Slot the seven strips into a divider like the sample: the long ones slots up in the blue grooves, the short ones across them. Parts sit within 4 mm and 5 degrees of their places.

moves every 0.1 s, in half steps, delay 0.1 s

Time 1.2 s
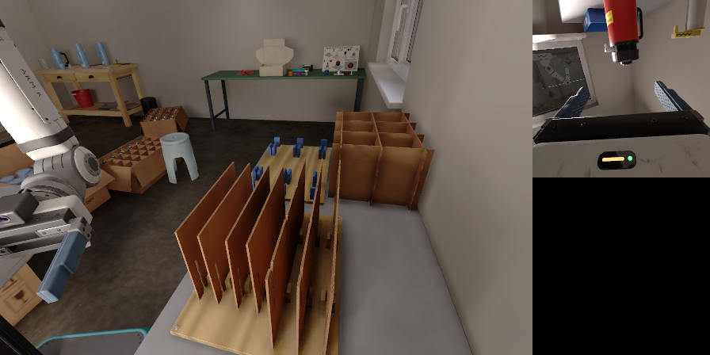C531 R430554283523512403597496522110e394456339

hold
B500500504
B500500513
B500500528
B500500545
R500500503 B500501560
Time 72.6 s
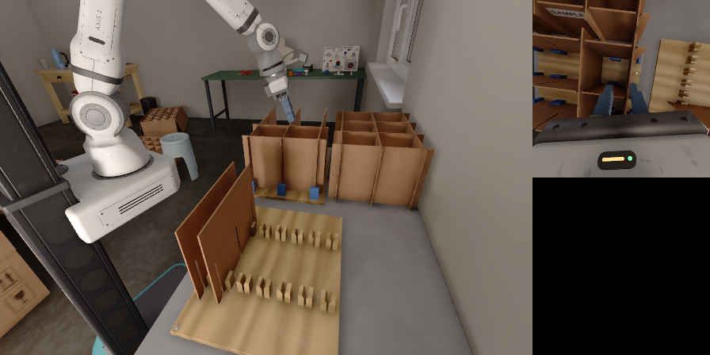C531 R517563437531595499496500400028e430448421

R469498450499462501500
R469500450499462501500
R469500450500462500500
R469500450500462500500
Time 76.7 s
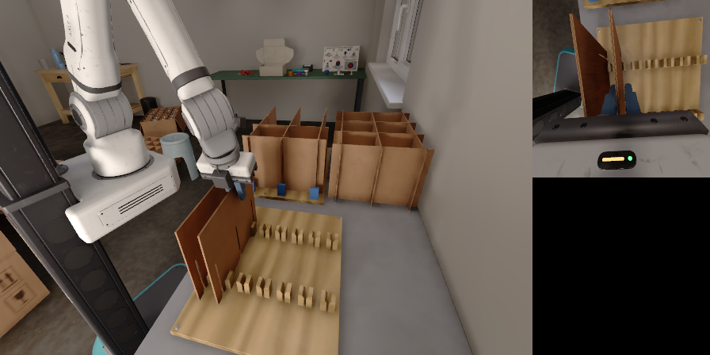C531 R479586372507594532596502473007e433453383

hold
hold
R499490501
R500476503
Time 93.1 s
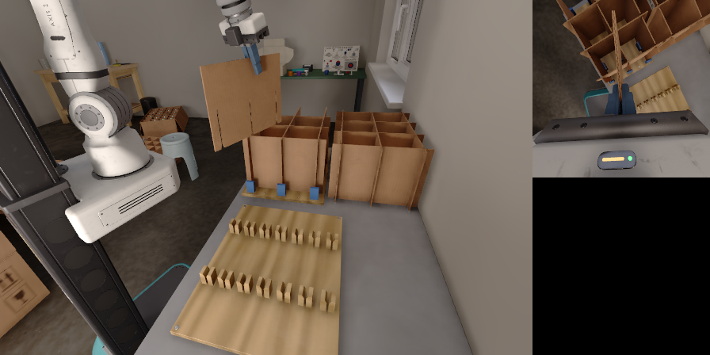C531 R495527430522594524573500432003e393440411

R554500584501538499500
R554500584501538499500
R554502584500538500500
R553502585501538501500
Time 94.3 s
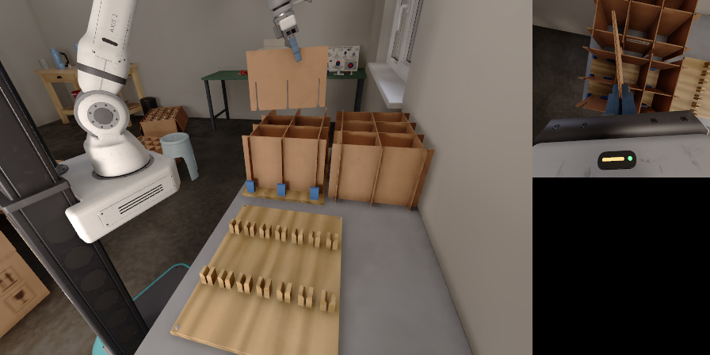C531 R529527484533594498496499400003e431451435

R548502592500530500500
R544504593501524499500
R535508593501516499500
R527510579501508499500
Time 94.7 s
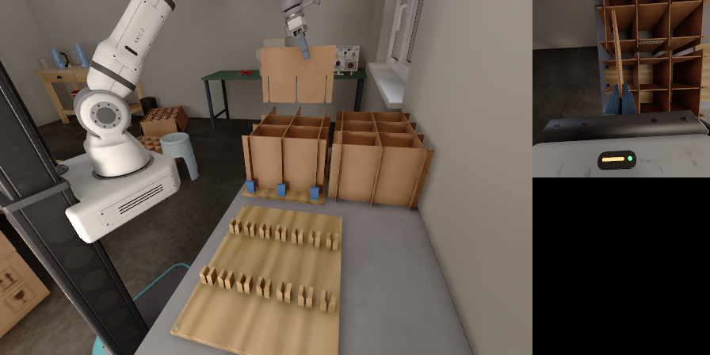C531 R539528504532594490474499403003e446465451

R518512551
R508508526
R503502509
hold
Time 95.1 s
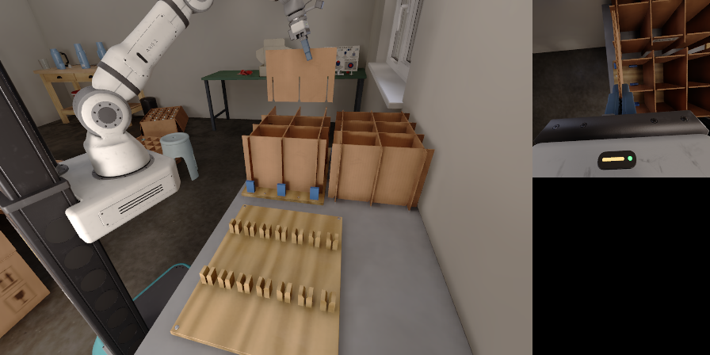C531 R543531514532594490472499404003e452476460

hold
hold
hold
R500508497
R499518496
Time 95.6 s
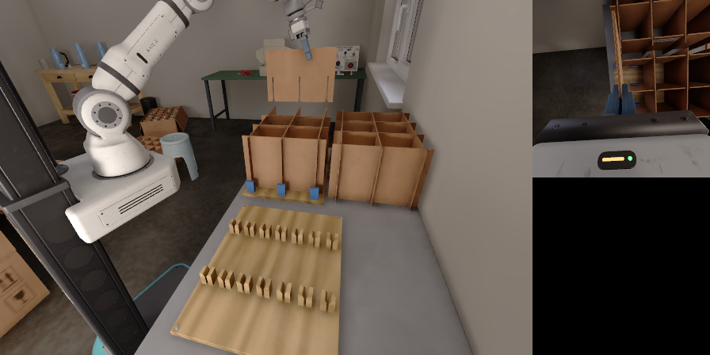C531 R543531514532594490472499404003e452477461

R500526497
R500530497
R500530500
R499530499
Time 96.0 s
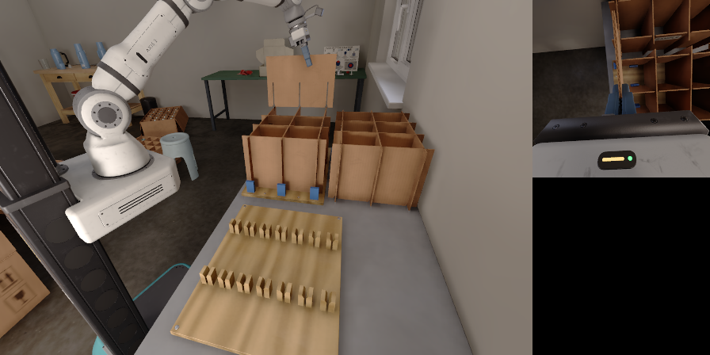C531 R543537514532594490472499404003e452476460

R499536499
R500544500
R500560500
R500572500
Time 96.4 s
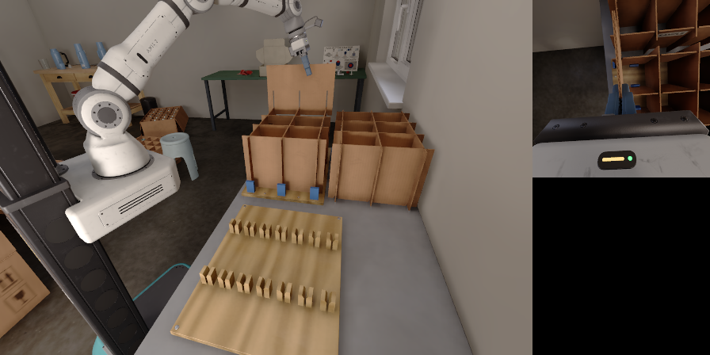C531 R543546514532594490472499404003e453477461

R499574499
R500566500
R500552500
R500542500
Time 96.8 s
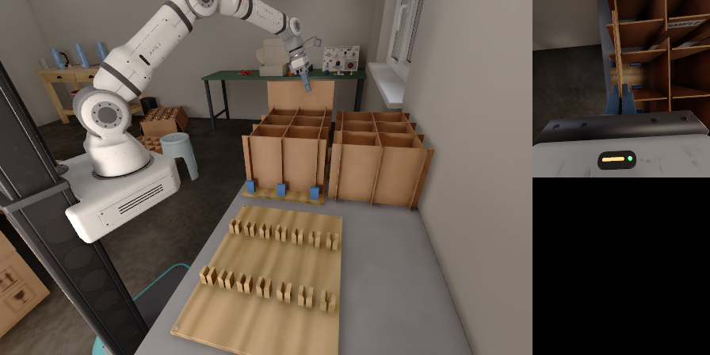C531 R543561514532594490472499404003e455480462

R499542499
R499548499
R500560500
R500568500
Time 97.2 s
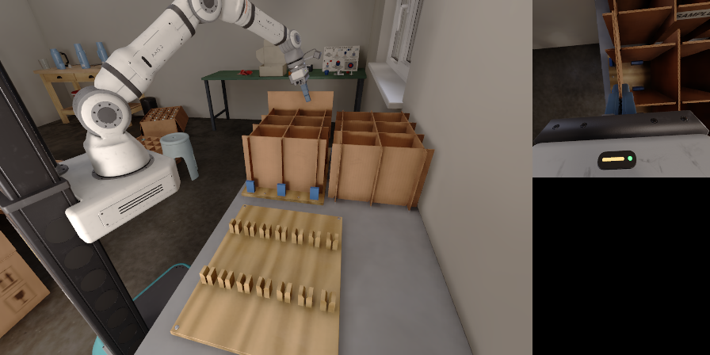C531 R543571514532594490472499404003e456483463

R500564500
R499556499
R499540499
R499526499
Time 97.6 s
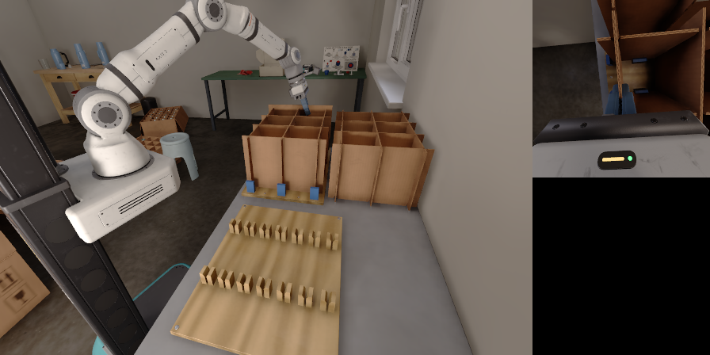C531 R543585513532594490472499404003e459488466

R500512500
hold
hold
R500500500
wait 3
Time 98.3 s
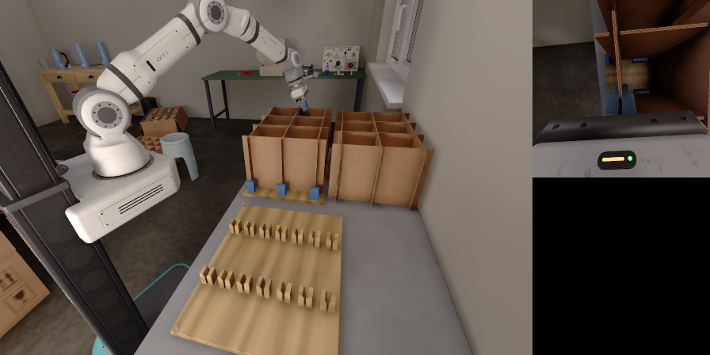C531 R543587513532594490472499404003e460489466

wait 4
R500500500500500500540
R500500500500500500540
R500500500500500500540
R500498500500500500533
hold
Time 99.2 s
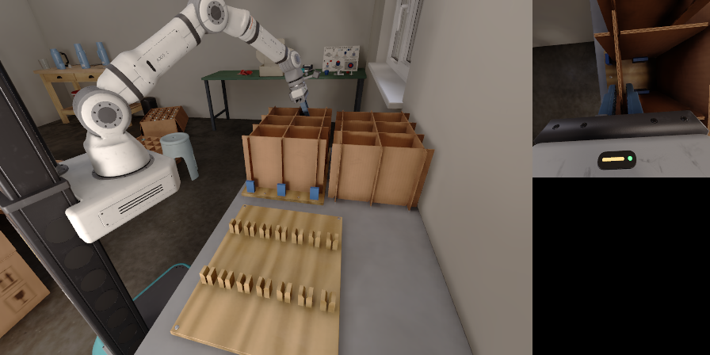C531 R543587513532594490472499404021e460490466

hold
hold
hold
R499496499
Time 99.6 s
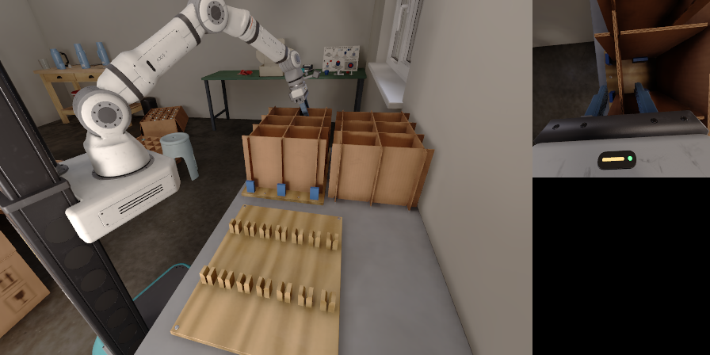C531 R543587514532594490472499404045e460489466

R499486499
R500468497
R500442497
R496422496
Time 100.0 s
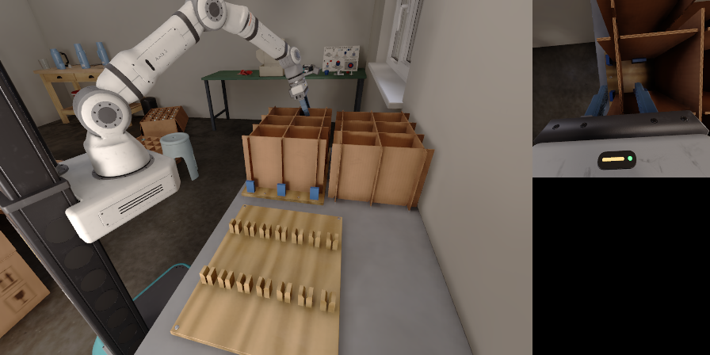C531 R543582513532594490472499404045e459488466

R487410493
R476408484
R461416471
R449428460
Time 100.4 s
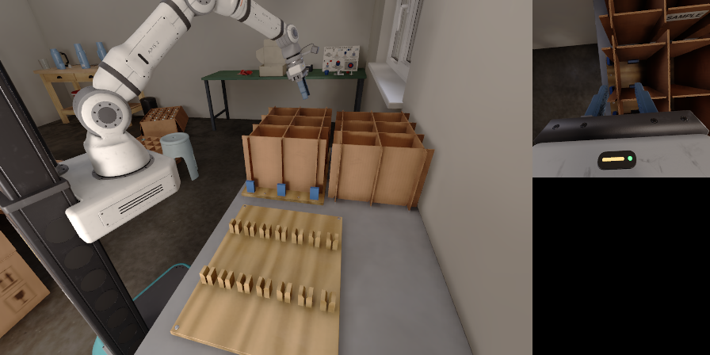C531 R539563511532594490472499404045e453478461

R442442456
R443458457
R456476468
R472488479
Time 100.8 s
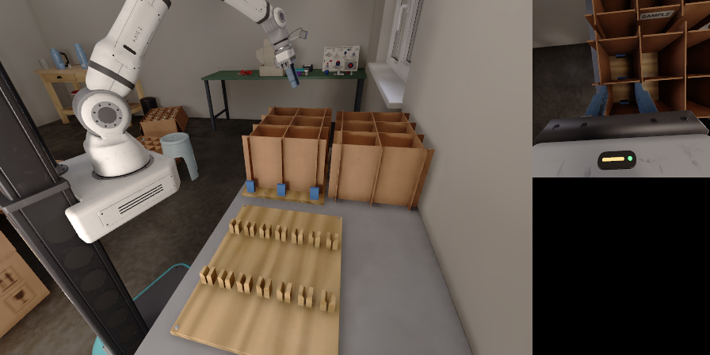C531 R527551502533594490472499404045e442463452

R488496490
hold
hold
hold
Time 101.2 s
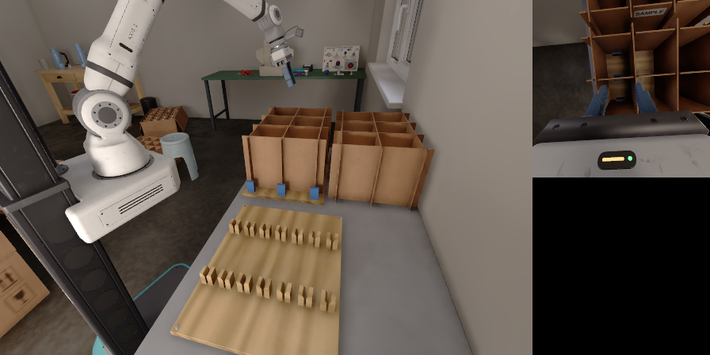C531 R524550500532594490472499404045e439460450

hold
R500500500
hold
hold
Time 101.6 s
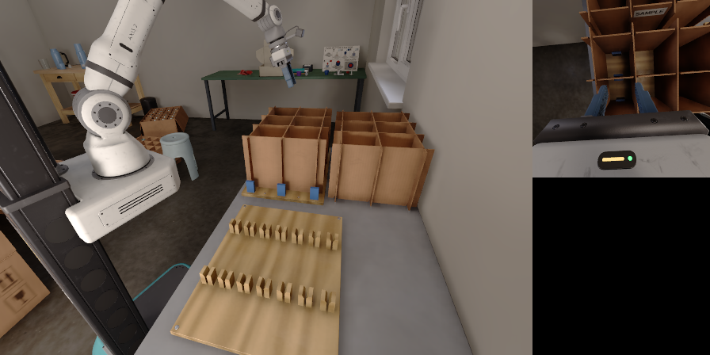C531 R524551500532594490472499404045e439460450

hold
hold
hold
hold
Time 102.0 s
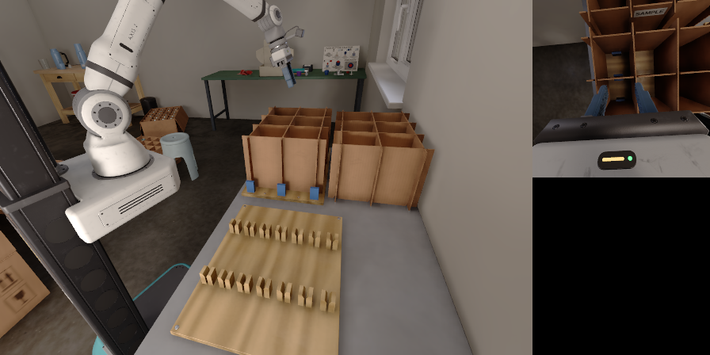C531 R524551500532594490472499404045e439460450

done
